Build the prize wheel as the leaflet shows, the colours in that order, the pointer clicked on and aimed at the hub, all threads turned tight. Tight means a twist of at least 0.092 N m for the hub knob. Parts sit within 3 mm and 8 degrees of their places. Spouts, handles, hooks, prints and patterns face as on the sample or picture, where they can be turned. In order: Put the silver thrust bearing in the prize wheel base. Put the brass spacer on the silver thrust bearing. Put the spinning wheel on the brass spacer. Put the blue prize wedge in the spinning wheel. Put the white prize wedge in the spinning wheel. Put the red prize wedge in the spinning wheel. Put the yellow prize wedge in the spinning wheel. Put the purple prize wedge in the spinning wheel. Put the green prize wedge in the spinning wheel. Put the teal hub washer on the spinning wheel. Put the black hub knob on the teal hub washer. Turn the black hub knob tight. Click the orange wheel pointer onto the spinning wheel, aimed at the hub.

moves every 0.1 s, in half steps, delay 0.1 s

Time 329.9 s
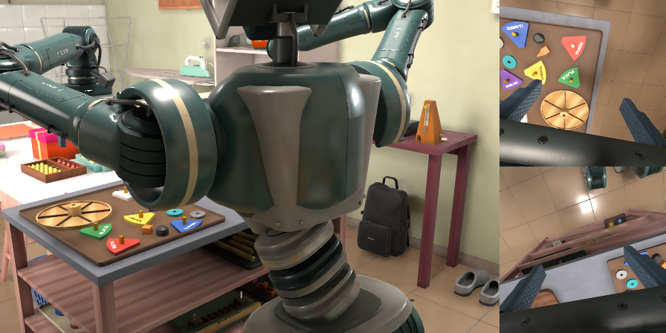C516 R517574550500600499422500438110e589499545 L410568532501600501421501439110e399526458

hold
B501499499
B502497498
B504493496
B506490494
B508486492
B510483491
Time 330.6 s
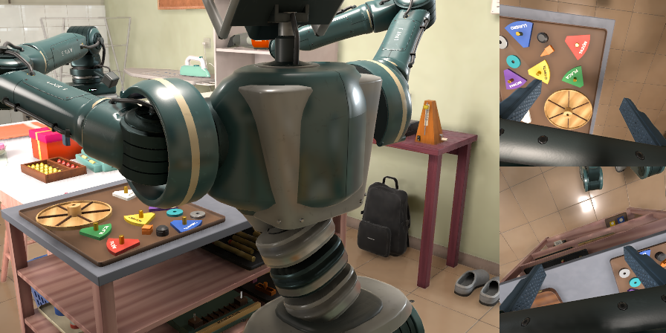C516 R519574553500600499421500439110e592499548 L413568537501600501420501440110e401526464

B512480489
B514478487
B516475485
B517472484
B518469482
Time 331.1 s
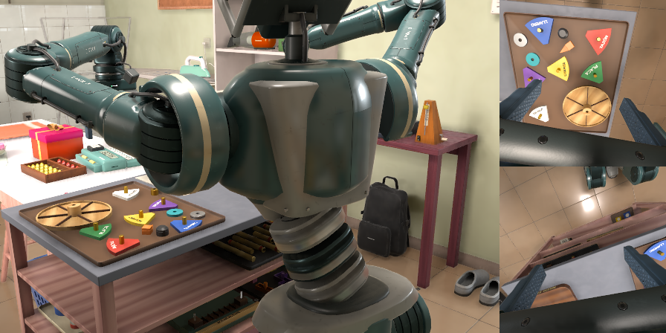C516 R529574566500600499418500443110e602499558 L422568555501600501417501444110e407526484

B519467481
B521465480
B522464480
B522463479
B523462478
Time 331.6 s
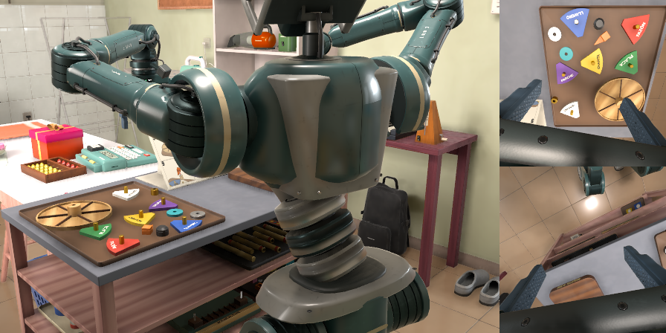C516 R546574585500600499414500449110e619499572 L438568581501600500414501450110e419526513

B523461477
B523460477
B524460477
B524460477
B524460477
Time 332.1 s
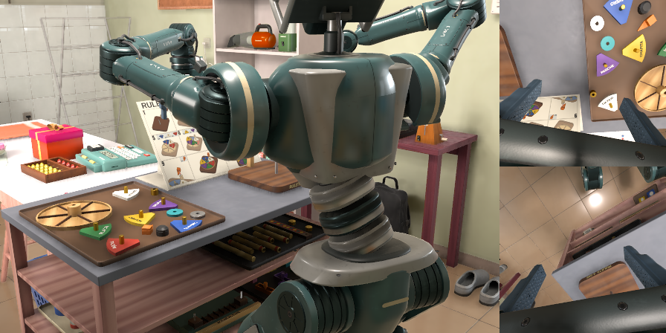C516 R568574605500600499410499457110e639499585 L460568610501600500410501457110e434526544

B523460477
B522462478
B521464479
B521465480
B520466481
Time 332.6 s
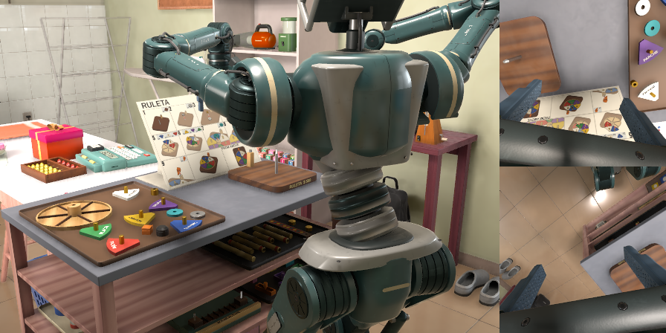C516 R588574620500600499407499464110e655499595 L480568634501600500407501464110e448526567

B519468482
B518471483
B516474485
B514477486
B512480488
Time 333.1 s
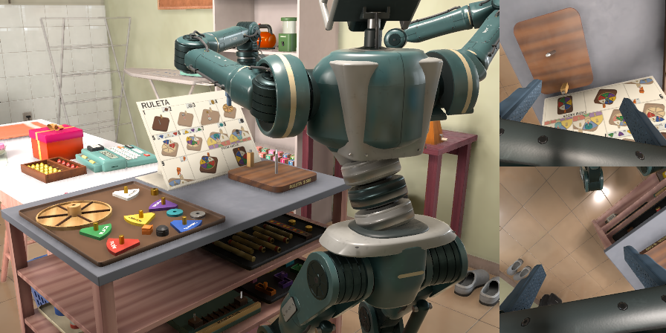C516 R606574633500600499405499470110e672499603 L500568654501600500404501470110e464526589

B511482490
B509485492
B507489493
B505493495
B503496497
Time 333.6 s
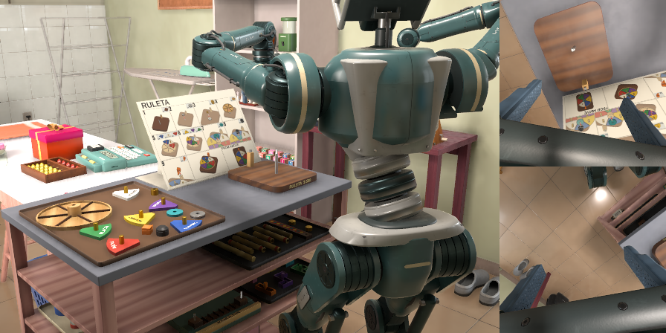C516 R617575640500600499404499474110e682499608 L512568665501600500403501474110e473526602

hold
hold
hold
hold
hold
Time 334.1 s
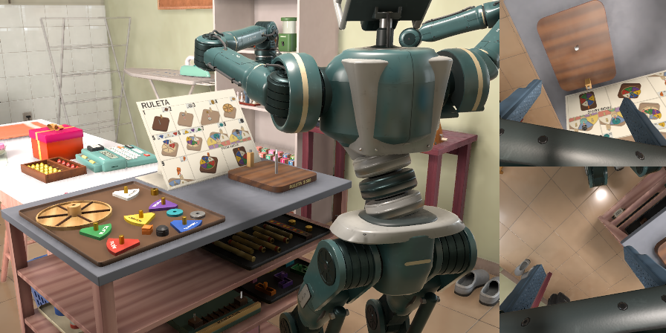C516 R618574640500600499403500474110e682499608 L513568666501600500403501474110e474526602

L496512494500496500460
L490526482500488500460
L477540456500472500460
L463548431500458500460
L452554409500444500466
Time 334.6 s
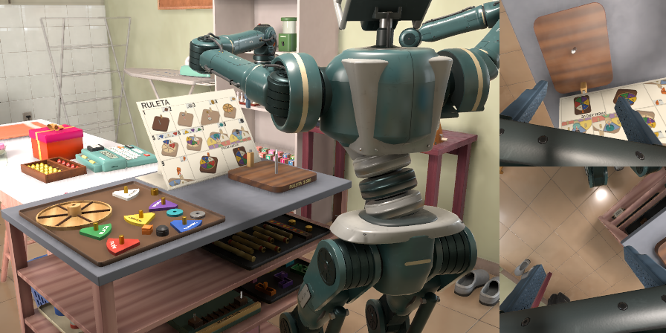C516 R618574641500600499403500474110e682499608 L511573662500600500407501465091e469528599

L446558397500434500500
L444562391500430500500
L444564391498430500500
L444564393498430500500
L444566391498430500500
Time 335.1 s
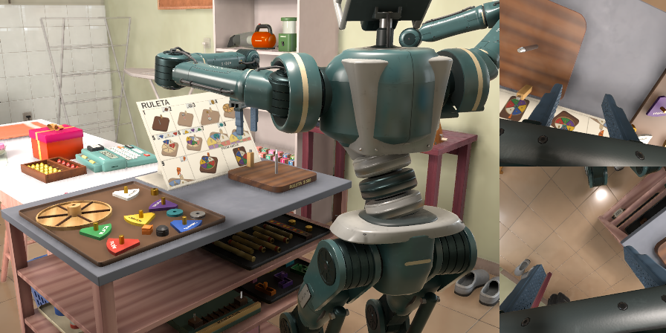C516 R618574641500600499403499474110e682499608 L496589635500600501442501418057e450535575

L444564391500430500500
L444564391500430500500
L444562393498430500500
L444562391498430498500
L444560393500430500500
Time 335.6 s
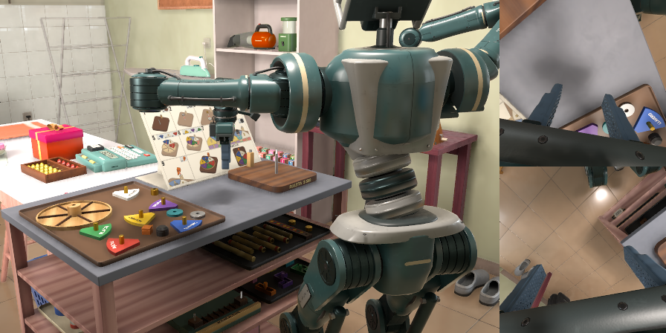C516 R618574641500600499403499474110e682499608 L480607606500600501504501400057e442544541

L444558393498432500500
Re500500500 L450550405498440500500e536508387
L458544421500448500500e540510409
L473532449500466500500e527504445
L485520472498482502500
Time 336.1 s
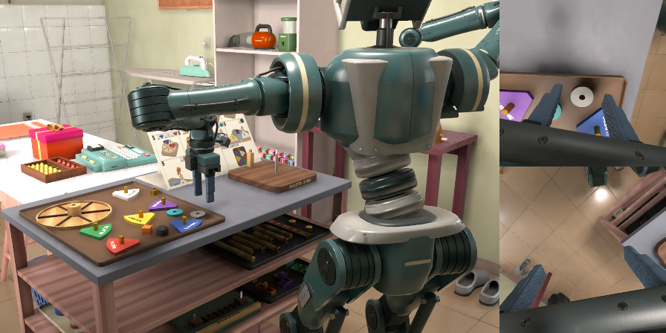C516 R618574641500600499403500474110e682499608 L466622580500600501559500419057e450547509

L494508490
L498502498
hold
hold
L498502502
L496506504
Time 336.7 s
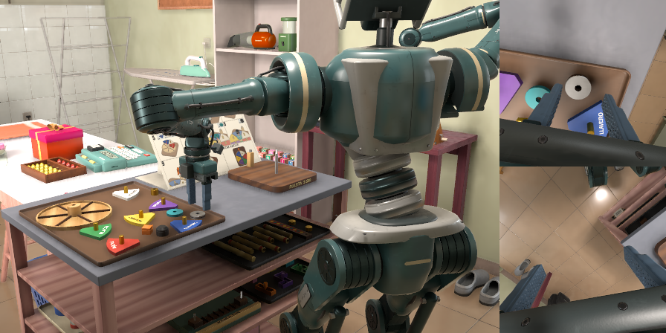C516 R618574641500600499403500474110e682499608 L464625576500600500565500424057e452547506

L494514506
L494522506
L498526502
L500524500
L500518500
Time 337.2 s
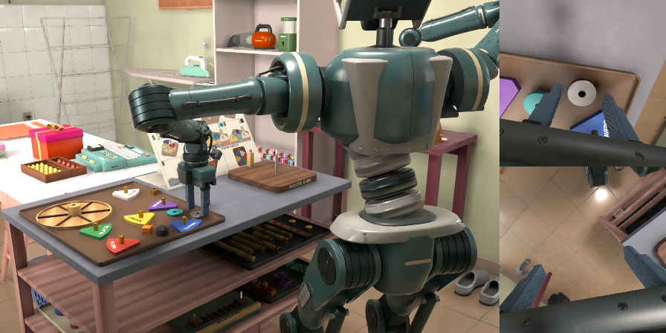C516 R618574641500600499403500474110e682499608 L463629577500600500565500424057e450547508

L500512500
hold
hold
hold
L500500500500500500460
L500500500500500500460
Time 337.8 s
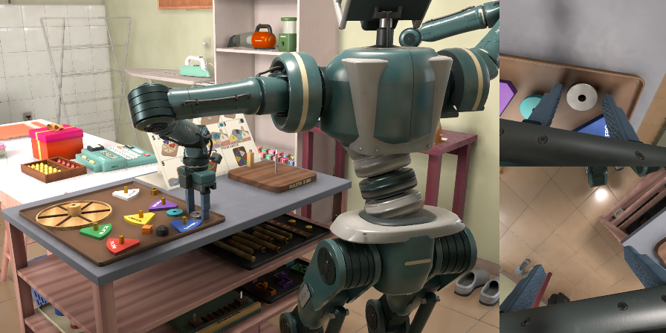C516 R618574641500600499403500474110e682499608 L463632577500600500565500424052e450546510

L500500500500500500460
L500500500500500500460
L500500500500500500490
L500500500500500500490
L500496500500500498490
L500488500
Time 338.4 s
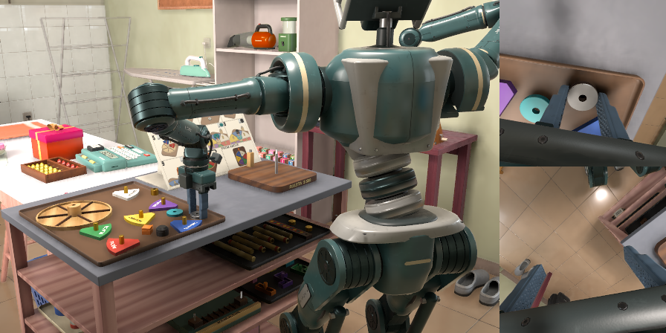C516 R618574641500600499403500474110e682499608 L463631577500600500565500424040e450546509

L502476506
L510464514
L523460534
L543462561
L560464585
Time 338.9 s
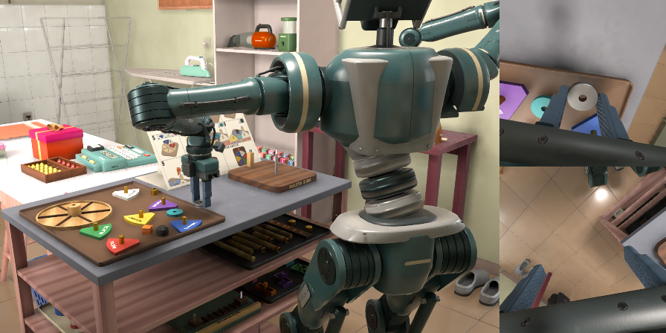C516 R618574640500600499403500474110e682499608 L468623585501600500565499424040e447546516

L570466599
L574468606
Re500502500 L574468608e493484652
L576468610502500500500e509480650
L576468610e525478645
